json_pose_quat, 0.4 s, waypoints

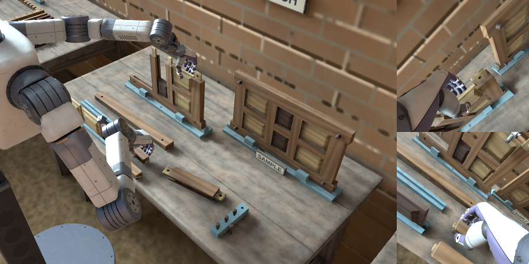R 386 -118 37, -1 8 -100, 100 10 0, 22, tips 16 27 124, 21 64 125, 4 63 125, -12 60 122, -28 61 110. L 671 -79 241, -6 1 -100, -99 13 6, 29, tips 15 -25 124, 20 -68 125, 4 -69 126, -12 -69 122, -27 -71 109. Base. Camera -209 -1052 1098, 52 54 -66, 72 -69 1
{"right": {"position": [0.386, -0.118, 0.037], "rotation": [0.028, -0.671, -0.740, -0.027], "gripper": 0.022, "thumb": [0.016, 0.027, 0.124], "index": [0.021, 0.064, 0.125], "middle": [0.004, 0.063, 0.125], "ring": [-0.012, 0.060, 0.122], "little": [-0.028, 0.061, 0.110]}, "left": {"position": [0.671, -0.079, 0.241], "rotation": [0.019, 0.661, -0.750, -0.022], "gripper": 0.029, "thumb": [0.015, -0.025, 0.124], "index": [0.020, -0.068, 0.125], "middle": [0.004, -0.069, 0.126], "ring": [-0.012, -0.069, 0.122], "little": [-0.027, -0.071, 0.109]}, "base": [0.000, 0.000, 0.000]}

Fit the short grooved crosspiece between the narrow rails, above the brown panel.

{"right": {"position": [0.412, -0.097, 0.094], "rotation": [-0.037, -0.663, -0.743, -0.079], "gripper": 0.007, "thumb": [0.016, 0.054, 0.115], "index": [0.020, 0.048, 0.120], "middle": [0.005, 0.058, 0.122], "ring": [-0.012, 0.057, 0.121]}, "left": {"position": [0.655, -0.059, 0.307], "rotation": [0.038, 0.657, -0.753, -0.009], "index": [0.021, -0.068, 0.125], "middle": [0.004, -0.068, 0.126], "ring": [-0.012, -0.068, 0.121], "little": [-0.027, -0.070, 0.109]}}
